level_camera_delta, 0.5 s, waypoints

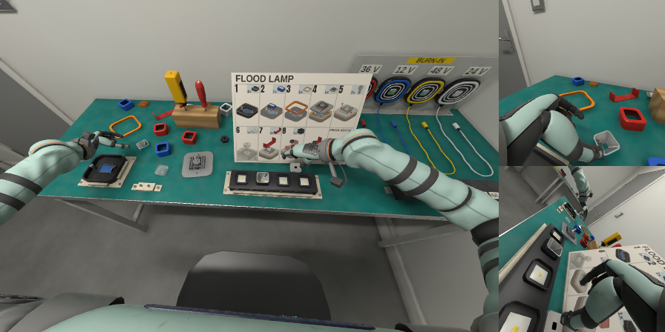R 141 454 311, -10 97 24, -88 -20 42, 33, tips 13 8 104, 13 71 105, 6 36 62. L -475 464 414, 52 72 46, 66 0 -75, 34, tips 13 -8 105, 13 -71 106, 5 -37 63. Base. Camera 533, -1 84 54, 100 1 0

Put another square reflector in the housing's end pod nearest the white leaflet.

R525511517526457470501t500500500i500500500m500500500 L500500500500500500499t500500500i500500500m500500500 B500500500
